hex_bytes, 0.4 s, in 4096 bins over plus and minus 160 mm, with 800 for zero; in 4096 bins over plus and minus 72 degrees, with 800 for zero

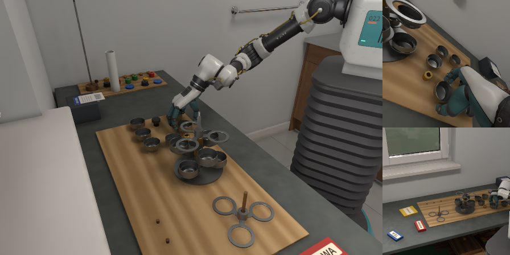R -25 501 847, 0 100 0, -92 0 -39, 64, tips 15 7 124, 24 87 126, 6 86 125, -10 41 66, -21 40 59. Base. Camera 1320, 0 52 85, 100 0 0

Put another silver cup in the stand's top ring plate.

8008008008008008007FA80087380280377A803800795804800800800800800800800800800
